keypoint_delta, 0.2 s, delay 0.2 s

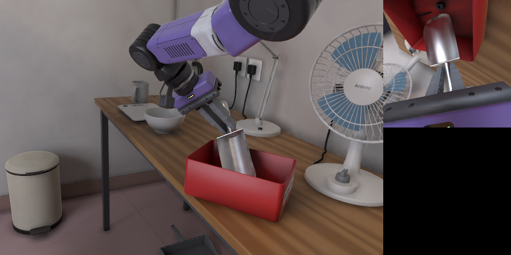R 103 233 737, 70 68 21, -70 58 41, 16. Camera 370, 2 31 95, 100 -7 0

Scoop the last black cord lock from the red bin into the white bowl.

R493506486491507505513489492
